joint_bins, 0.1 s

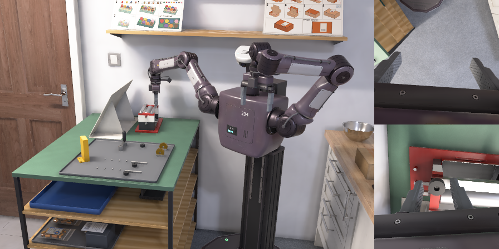R joints 19 134 -99 62 -35 67 90, -52 -785 141, 0 0 -100, 63 78 0, 42. L joints 8 147 28 111 82 115 -63, 259 164 384, 0 0 -100, 0 100 0, 110. Torso joints 631. Base. Camera 1447 940 779, -68 -66 -33, -70 72 2

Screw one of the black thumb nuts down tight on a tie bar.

126 129 125 131 140 128 107 97 128 128 128 128 128 128 128 255 128 128 128 128
